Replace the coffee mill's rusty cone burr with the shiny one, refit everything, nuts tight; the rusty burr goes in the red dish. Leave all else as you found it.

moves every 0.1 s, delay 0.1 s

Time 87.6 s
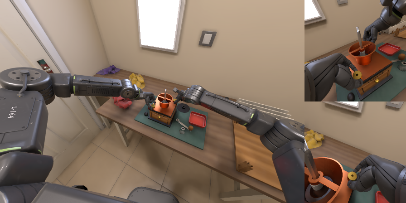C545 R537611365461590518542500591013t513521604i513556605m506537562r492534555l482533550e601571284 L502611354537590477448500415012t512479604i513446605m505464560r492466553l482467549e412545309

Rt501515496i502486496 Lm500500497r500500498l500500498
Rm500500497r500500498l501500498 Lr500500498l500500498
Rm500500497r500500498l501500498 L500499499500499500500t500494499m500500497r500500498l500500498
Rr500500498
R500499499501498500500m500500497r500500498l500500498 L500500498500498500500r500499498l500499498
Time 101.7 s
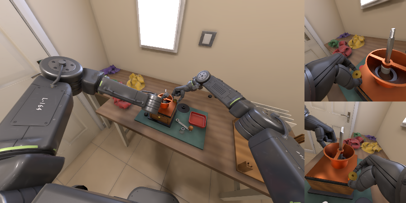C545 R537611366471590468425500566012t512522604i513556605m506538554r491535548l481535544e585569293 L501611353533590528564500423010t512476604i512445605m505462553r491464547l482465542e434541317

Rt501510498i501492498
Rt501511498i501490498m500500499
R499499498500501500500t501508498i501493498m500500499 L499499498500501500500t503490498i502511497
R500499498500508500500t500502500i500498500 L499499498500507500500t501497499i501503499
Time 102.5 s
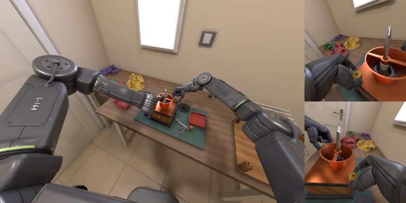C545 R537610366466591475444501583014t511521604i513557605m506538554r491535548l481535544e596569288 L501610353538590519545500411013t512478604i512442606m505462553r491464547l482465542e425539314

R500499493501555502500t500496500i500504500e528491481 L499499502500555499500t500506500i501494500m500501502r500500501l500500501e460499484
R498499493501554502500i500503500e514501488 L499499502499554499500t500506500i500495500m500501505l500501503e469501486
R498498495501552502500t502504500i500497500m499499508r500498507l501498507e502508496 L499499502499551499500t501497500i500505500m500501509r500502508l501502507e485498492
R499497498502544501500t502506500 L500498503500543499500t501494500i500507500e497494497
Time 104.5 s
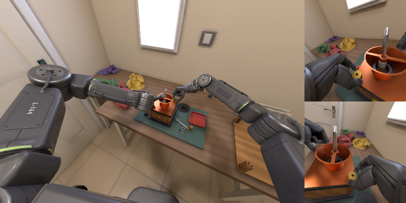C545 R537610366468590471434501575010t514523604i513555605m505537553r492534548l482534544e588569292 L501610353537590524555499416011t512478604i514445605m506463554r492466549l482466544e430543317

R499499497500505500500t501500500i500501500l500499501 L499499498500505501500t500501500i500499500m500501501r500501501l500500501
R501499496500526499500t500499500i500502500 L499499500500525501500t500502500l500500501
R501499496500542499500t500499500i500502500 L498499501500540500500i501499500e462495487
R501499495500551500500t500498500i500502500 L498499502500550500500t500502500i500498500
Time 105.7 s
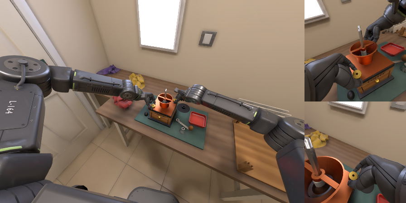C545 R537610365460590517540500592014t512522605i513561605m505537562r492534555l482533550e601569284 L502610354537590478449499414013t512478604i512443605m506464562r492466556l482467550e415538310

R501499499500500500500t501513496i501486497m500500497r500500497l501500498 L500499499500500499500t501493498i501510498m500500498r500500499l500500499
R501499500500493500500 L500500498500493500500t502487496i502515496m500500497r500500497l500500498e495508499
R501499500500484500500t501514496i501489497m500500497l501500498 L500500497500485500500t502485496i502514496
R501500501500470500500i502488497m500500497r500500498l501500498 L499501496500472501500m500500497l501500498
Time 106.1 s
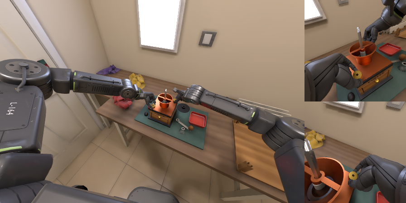C545 R537610365460590516538500593010t513524604i513556605m505537560r492534553l483533548e602569283 L502610354538590478451499413010t512477604i513446605m506464560r492466554l482467548e413540309

R501500501499458500500t501516495i502487496r500500498 L499500496500459500500r500500498l501500498
R501500502500449500500m500500497r500500498l500500498 L499499496501449500500t502488496i502515495m500500497r500500498
R500499504500445500500t501514496r500500498l500500498 L500499496502444499500r500500498l500500498e521519513
R499499504501445501500m500500498r500500498 L501499496502444499500e536507518
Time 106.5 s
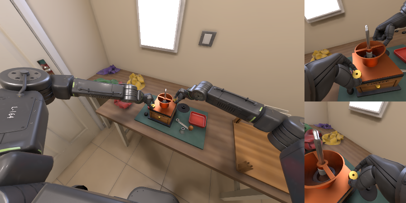C545 R537610365458591494489502599009t513525604i513557605m505537556r492533551l483533546e602567284 L501610353543590497497499400009t512476604i513445605m506464557r492466551l483467546e414548311

R498499504501446502500m500500498r500500498l500501498 L501499496501447500500m500500497r500500498l500500498e550489520
R497499502501454503500 L501499496501455500500e550483517
R497498500501464502500t499514496i501489497m500501498 L501499496500466501500t503488497i502513496e547475512
R498499498500483501500t499507498i500496499m500501500 L500499497500483501500t502495499i501506499m500500501e531480506
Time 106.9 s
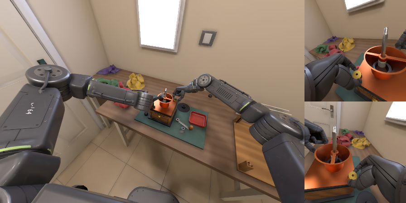C545 R537610366467590472435501576010t514523605i513555604m505537554r492533549l482534544e589569292 L501610353538590523553499415010t511477604i513445605m506463554r492466549l483467544e429543317

R499499498500501500500t500501500i500501500m500500501r500500501l500499501 L499499498500501501500t501500500i500499500m500500502r500500501l500500501
R500499497500522499500t500499500i501501500 L499499500500521501500t500501500e483490494
R502499496500539499500t500499500i500502500 L498499501500538501500t501502500i500499500
R501499495500550500500t500498500i500503500 L499499502500549500500t500502500i500498500e458494484
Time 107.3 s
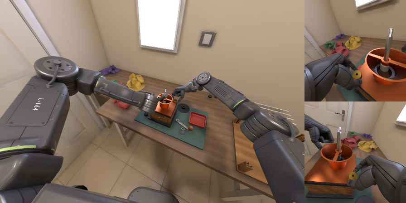C545 R537611366467590473439501579013t514521605i513557605m505537554r492533549l482533545e594569289 L501611353538590521549500413012t511478604i513443605m506464556r492466550l482467545e427540315

R500499494500554501500t500497500i500504500e533490478 L499499502500554500500t500504500i500497500e458498483
R498499493501554502500t500495499m500499502r500500501l500500501e519498485 L498500501500555500500t500504500i500497500e468500485
R498499494501553502500t499499500i500502501m500499507r500500505l500500504 L498500502500554500500t501501500i499500500m500500503r500500503l500500502e480499490
R499498497502548501500t499506500i500498501m500500507r499501506l500500505 L500498502500547499500t501495501i499504500m499500507r500500505l500500505e492495495
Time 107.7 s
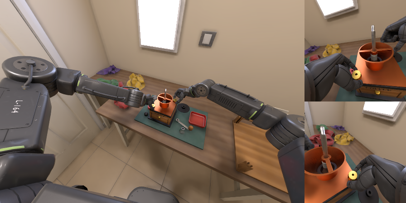C545 R537611365458591497497502600018t514518604i513561605m505536556r492533550l482533545e603567283 L502611353542591494489499401018t511482604i513440605m506464556r492466550l482467545e415539310

R500497499502540501500t499505500 L501496504501537498500t501496501e499498499
R500497499502527501500t500506500i500495500 L502496503501524498500t500495500i501500500
R501498499501514500500t500505500i500494500m500500501 Lt500495500i500499500
Rt500499500i500494500 L501498499501505499500t500496499i500504499e499507501
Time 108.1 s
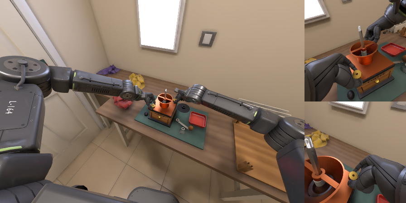C545 R537610365460590517539500592012t513523605i513558606m505537562r491534555l482533550e601569284 L502610354537590478450499413013t512479605i513442605m505464563r492466555l482467550e415538310

Rt500502499i500497499 Lt501490498i501511498m500500498r500500499l500500499
R500500500499495500500t501509498i501492498m500500499r500500499l500500499 L500500499500495500500t501485495i502516496m500500497r500500497l500500498e494510499
R500500500499487500500t502515496i502488496m500500497r500500497l501500498 L499500498500487500500t501486496i501512497l501500498e495509499
R500500500499473500500t502517495i502486495 L499500496500474501500t501486496i501511497m500500497l501500498
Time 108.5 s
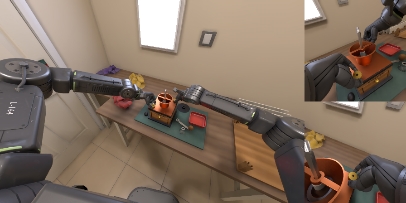C545 R537610365460590517539500592010t512523605i513556605m505536562r491534555l482533549e602569284 L502610354538590478451500413011t513478605i513445605m505464560r492466553l482467549e413541309

R500500501500460500500i502485495m500500497l501501498 L499500495500461501500t501486496r500500498l501500498
R500500502500450500500m500500497r500500498l501500498 L499499496501451500500t502489497i502511497m500500497r500500498l500500498
R501499503501446500500r500500498 L499499497501445499500t503489497i502513496r500500498l500500498e519519512
R500499504501445501500m500500497r500500498l500500498 L500499496502445499500t504487496i502515495m500500497r499500498l500500498e533508517
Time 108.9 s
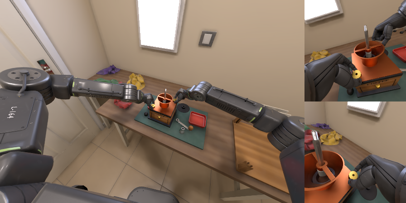C545 R537611365458591495493502600009t513525604i513556605m505537558r491534552l483533547e602567284 L501610353542591496494499400010t511476604i513444605m505464557r492467551l483467546e413548311

R499499503501446502500 L501499496501446499500r499500498e548492520
R497499502501451502500t499515495m500500498r500500498l500500498 L501499496501453500500m500500498r500499498l500499498e552485518
R497498500500461502500m500500498r500501498l500500498 L501499496500463501500t503486496m500499498e548477513
R497498499500474501500 L501499497500476501500e539479508
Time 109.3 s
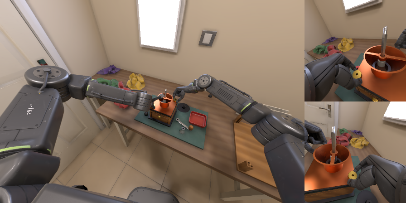C545 R537610366467590473437501578009t515523605i513555605m505537555r492534550l482533545e589569292 L501610353538590522552499414010t512477604i513445605m505463554r492466549l482466544e429544316

hold
Rm500501499r500501498l500501499 L500499498500495501500m500499499r499499499l500499499
Lt504488497i502512497
Lt504493498i501507498
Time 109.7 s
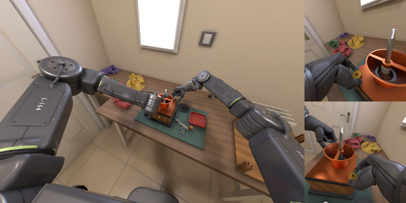C545 R537610366471590468425500566010t513523604i513555605m505537553r492535548l482534543e585569294 L502611353534590528564500424011t511477604i513445605m505462553r492465548l482465543e434541317

Lt503494499i500506499m500500501r500499500
R500499498500501500500t499512497i501490498l500501500 L499499498500501500500t502496499i500505499l500500501
R500499498500507500500t500504499i500497499 L499499499500507500500t500498500i500502500m500501500l500500501
R501499498500516500500t500499500i500501500l500499500 L499499499500515500500t499500500i501500500m500500499r500501500l500500499e486497496
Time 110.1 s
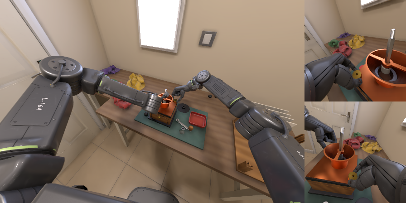C545 R537610366471590468426500567010t513523605i513555605m505538553r492536547l482535543e586569293 L501610353533590528564500423012t512477604i512444605m505462553r492464547l482465543e433541317

R502500497500530499500t500499500l500499500 L498499501500530500500t500501500i501499500l500500499
R502500496500543499500t500498500i500502500 L498499501500542500500t500502500i501499500e460493486
R502500495500551500500i500502500 L498499502500550500500t500502500i500498500
R500499493501554501500t501494500i500505500m500500501r500500501l501500501e530491480 L499499502500553500500t500505500i500496500m500500502r500500501l500500501e461499484
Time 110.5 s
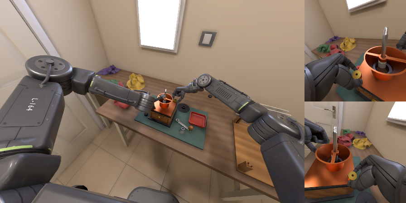C545 R537611366463591480455502589014t512521605i513558605m505538553r492536547l481534543e599568286 L501610353541590514533500405015t512480604i513442606m505462552r492465547l481465543e422538313

R498498493501553502500t500495500m500499505r500498503l501500503e516499487 L499499502500553500500m500501505l501501503e469502486
R498498495501552502500t500503500i500499500m500499509r500498508l501499507 L499499502500552499500t501498500i500503500m500501510r500501508l501502507e482499491
R499497498502546501500t500507500i500495500 L500498503500545499500t500494500i499505500m500501508e494495496
R500497499502537501500 L501497504501535498500t500494500i499506500e501497500
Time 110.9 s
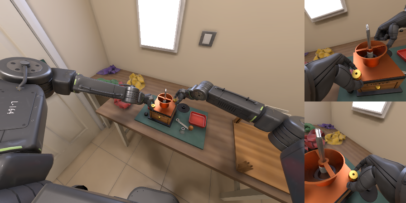C545 R537611365458590505515501599017t513519605i513560605m505536560r492533553l482533548e603568283 L501611353540591486472498404017t512481604i513440606m505463560r492466552l482467547e414538310

R500498499502524500500t500506500i500501500 L502496503501522498500t500495500i500501499e502504502
Rt500502499i500498499 Lt500499500i500503499e499507501
R500499499500504500500t501508498i501492498m500500499r500500499l500500499 Lt501493498i501508498m500500499r500500499
R500500500499500500500t501512496i501488497m500500497r500500497l500500498 L500500499500500500500t502488496i502513497m500500497r500500497l500500498e497508500
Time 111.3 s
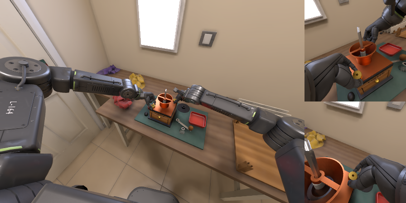C545 R537610365461590518541499591012t512522605i513558605m505537562r492534555l482533550e601569284 L502610354537590477448499414013t512479605i513444605m505463562r492466555l482467550e414539310

R501499500500493500500t501509497i501491498l501500498 L500500498500493500500t502487496e496506499
R501499500500484500500m500500497l501500498 L499500497500485500500m500500497l501500498
R501500500500470500500t501510498m500500497r500500498l501500498 L499500495500472501500t502487497m500500497r500500498l501499498
R500500501499458500500i501492498r500500498 L500500495500459500500i501512497r500500498
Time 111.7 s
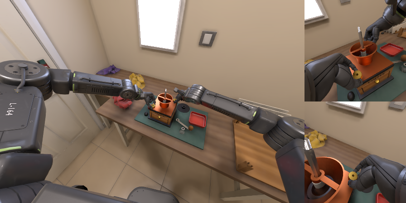C545 R537610365459590513531500595011t513523604i513556605m506537558r492533552l483533547e603568283 L501610353539590481457499410011t512477604i514445605m505463559r492466553l482467548e412541309

R500499502499449500500t501511498i501490498m500500497r500500498l500500498 L500499496501449500500t502487497i501514496m500500497r500500498l500500498
R500499504500445500500t501512497i502488497r500500498l500500498 L500499496502444499500i502516495r500500498l500500498e520519513
R499499504501445501500t500513496i502485496m500500498r500500498 L500499496502445499500i502516495m500500498r500500498e537508518
R498499503501446502500m500500498r500501498l500501498 L501499496501447500500m500500498r500499498l500500498e549490520
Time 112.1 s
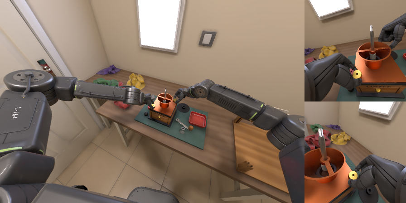C545 R537610366460591487473502596010t513524604i513556605m506537555r492533550l482533545e599568286 L501610353543590505514499401010t512477604i514445605m505463555r492467550l482466545e417548313

R497499501501454503500i502487496 L501499496501455500500e550483517
R497499500500464502500t500513496i502489497m500501499 L501500496501466501500i501513496l500500499e547476512
R498499498500482501500t500506499i501495499 L501499497501483501500t501494499i500506499e529477505
R499499497500501500500t500501500i499500500m500500501r500499501l500499501 L500499498500501501500t501500500i501500500m500500501r500501501l500500501
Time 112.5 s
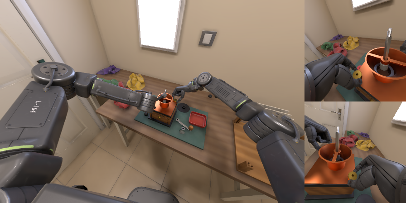C545 R537610366469590469430500571011t513523605i514555605m506537553r492534548l482534543e587569293 L501610353536590526559500419010t511477604i514445605m505463554r492466548l482466544e432541317

R500499497500522500500t500499500i499501500 L499499500499521501500t500501500i500499500
R502499496500539499500t501499500i500502500 L498500501499538501500t501502500i501499500e466495489
R502499495500549500500t500498500i500502500 L499499502500548500500t500503500i500498500
R500499494501553501500t500496500i500504500e533487478 L498499502500553500500t500504500i500497500
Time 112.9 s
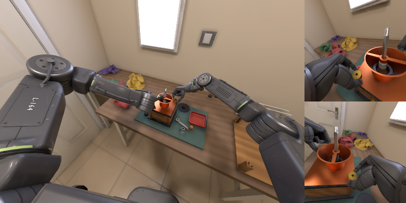C545 R537610366464591478451502587013t513521605i513557605m506537554r492533549l482533544e598568286 L501610353540590515537499407013t512479604i514443606m505463555r492467549l482466544e423539314

R499499493501553501500e520497485 L498500502500553500500t500505500i499496500m500500503r500500503l500500501e467500485
R498499494501553502500 L499500502500553500500t501503500m500500505e477501489
R499497497501548502500t500507500i500496501m500500508r500501506l500500506 L500499502500547499500t501494500i499506500m500500507r500500506l501501505e492496495
R499497499502540501500t500507500 L501497503501538498500t501494500i500506500e500496499
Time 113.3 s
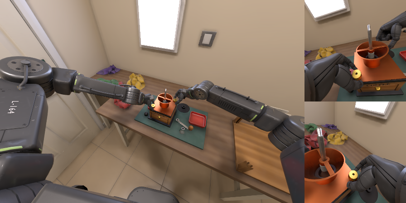C545 R537611365458591504511501599018t513518605i513561605m506537555r492533549l482533545e603567283 L501611353540591488476498403019t512483604i513439606m505464558r492467552l482466546e414538310

R500498499501528500500t500507500i500495500 L501496503502526498500t501494500i500507500
Rt500505500i500498500 Lt500495500i500501499e499507501
Rt501505499i501493499 Lt500499500i500504499
Rt501511497i501488497m500500498r500500499l500500498 Lt500493498i501509498m500500499r500499499e496509500
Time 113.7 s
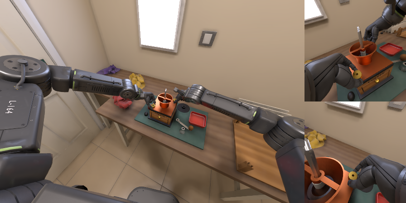C545 R537610365460590518541500591011t512523605i513557606m506537562r492534555l482533550e601569284 L502610354537590478449500414012t513478605i513443606m505463562r492467556l483467550e414538309

R500499500500496500500t502516495i502483495m500500497r500500497l501500498 L500500499500496500500t501487496i502515496m500500497r500500497l500500498e496510500
R500499500500488500500t502516495 L500500498500488500500t501484495i502517495e495509499
R500500500500475500500t502517495i503483495m500500497l501501498 L499500496499476500500i502515495m500500497
R500500501500461500500r499500498 L499500495500463500500t501484495i503516495m500500497r500500498l501500498
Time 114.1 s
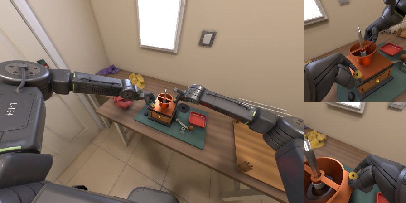C545 R537610365459590514534500594009t513524605i512556606m506537559r492534553l483533548e602568283 L501610354538590480455500411010t513477604i513446606m505463560r492467553l482467548e412542309

R500500502500451500500m500500497r499500498l500500498 L499499496500452500500r500500498
R500499503500446500500 L499499496501445499500t503486496m500500497r500500498l501500498e516520511
R499499504501445501500m500500497r500500498l500500498 L500499496502444499500r500500498l500500498e532509517
R498499503501445502500 L501499496502446500500e549494521
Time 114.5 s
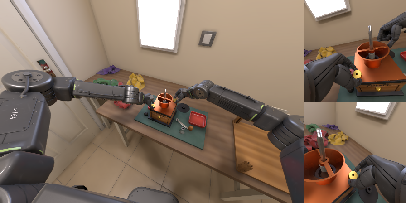C545 R537610366460591489478502598009t514525605i513556606m506537556r491534551l482533546e600567285 L501610353543590503509499400009t511476604i514445606m505463556r492467551l483467546e416548312

R497499502501451502500 L501499496501452500500m500500498r500500498l500500498e554485519
R497499500500461502500m500501498r500501498l500501498 L501499496500462501500e550478514
R497499498500477501500t500510497i501491497m500500499r500500499l500500499 L500499497500478501500t502492498i500509497m500500499e536477507
R498499497500495501500t500501500i500499500m500500501r500500501l500500501 L500499498500496501500t501499500i500501500m500500501r500500501l500500501
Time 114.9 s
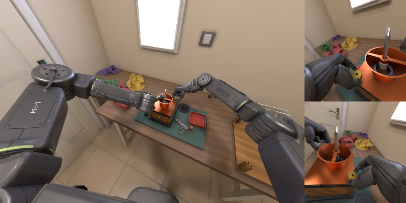C545 R537610366469590470431500573010t514524605i513555606m506538554r492534548l482534544e588569292 L501610353536590525558499419009t511476604i514445606m505463554r492467549l483467544e431542317

R500499497500515500500t500499500i500501500 L499499499500515501500t500501500i500499500e491489496
R501499496500534499500t500499500i500502500r500500501 L498499500500533500500t501501500i501499500
R502499495500547499500t500499500i500502500 L498499502500546500500t501502500i501499500e460494485
R501499494500553500500t500498500i500503500 L498499502500552500500t500503500i500498500
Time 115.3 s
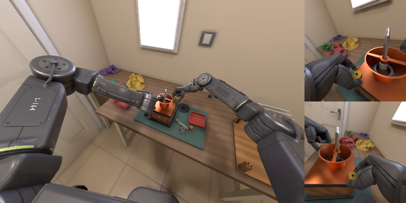C545 R537611366465591477447501585013t514521605i513558606m506537555r492534550l482534545e597569287 L501611353540590517541500409013t512478604i514442606m505463555r492467550l482467545e424539314

R499499494501553501500t500493499i500507499m500499502r500500502l500500501e523494483 L499499502500554500500t500507500i500494500m500500503r500500502l500500501e465499484
R498499494501553502500t499495499i500505499m500499504e510503491 L499499502500553500500i499495499m500500505r500500503e474501488
R498498496501550502500t499508499i500494499m499500507r500500505l501499504 L500499502500549499500t501495500i499507499m500500507r499499505l500500505e489497494
R500497498502543502500t499506500i500496500l501499504 L500498503501541498500t501494500i499506499e498496498
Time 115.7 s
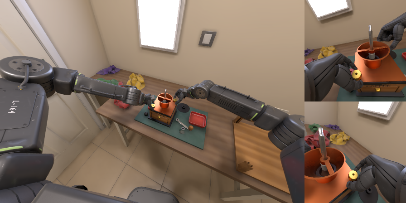C545 R537611365458591502507501600020t513516605i513563605m506536558r492534551l482534546e603567283 L502611353541591490480498402021t512484604i514438606m505463559r492467552l482467546e415538310

R500497499502532501500t500506500i500496500 L501496503501530498500t501494500i499505500e501502501
R501498499501519500500t500504500i500502500 L502496502501517498500t500495500i500499500
Rt500504499i500496499 Lt500499500i500502500
Rt501510497i501490498m500500498r500500498l500500498 Lt501493498i501507498m500500499r500500499l500500499e499507501
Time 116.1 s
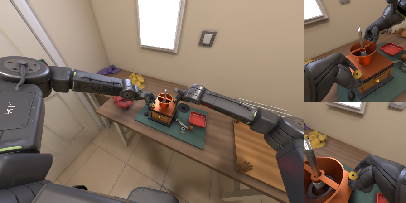C545 R537610365460590518541500591013t512522605i513560605m505537562r492534555l482533550e601569284 L502610354537590477449499414014t512479605i513442606m505463563r491466556l482467550e414539310

R500500500500497500500t502515495i502485496m500500497 L500500499500498500500t501488497i501513497m500500497r500500497l500500498e497509500
R500500500500490500500r500500498l501500498 L500500498500490500500t501487497l501500498e495509499
R500500500500479500500t502515496m500500497r500500498l501500498 L499501496500480501500t501487497m500500497l501500498
R500500501499465500500r500500498 L498501496500466501500i502511497m500500497r500500498l501499498
